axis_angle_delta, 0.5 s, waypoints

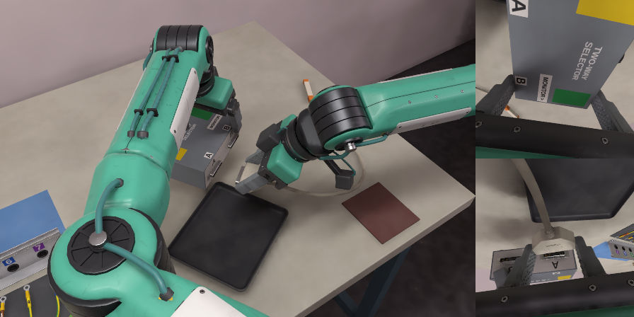R 640 150 117, 45 42 -79, -69 72 -1, 53. L 789 148 127, 20 -28 -94, 80 60 -1, 100. Camera 205 419 711, 59 -33 -74, -49 -87 0

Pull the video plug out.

right position: 0.0 0.0 0.0; gripper: 4.3
left position: 2.7 -3.3 -2.7; rotation: 0.02 0.00 -1.00 21.2; gripper: 9.0
